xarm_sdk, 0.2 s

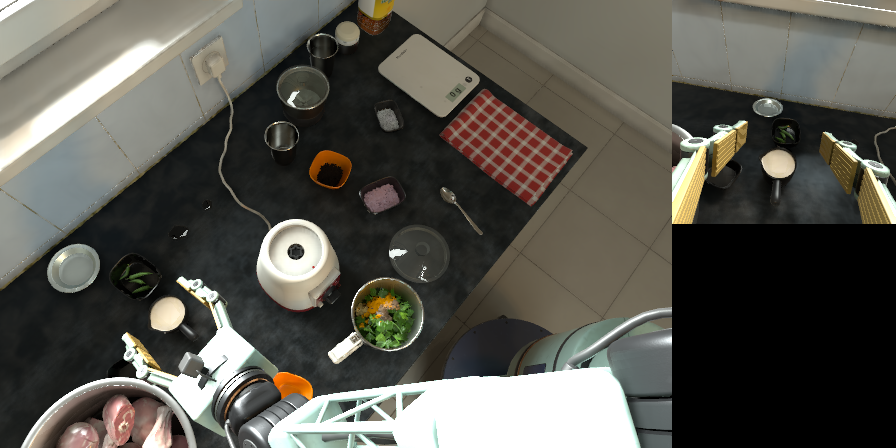R 918 -140 156, 66 -56 -50, -65 -76 0, 114. Base. Camera 654 7 966, -5 -36 -93, -100 3 4
arm.set_servo_cartesian([917.7, -140.3, 156.2, -179.7, -59.8, -40.7])
arm.set_gripper_position(549)
base.move(0.0, 0.0, 0.0)

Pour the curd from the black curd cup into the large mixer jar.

arm.set_servo_cartesian([918.9, -141.9, 147.2, -179.8, -59.9, -40.6])
arm.set_gripper_position(491)
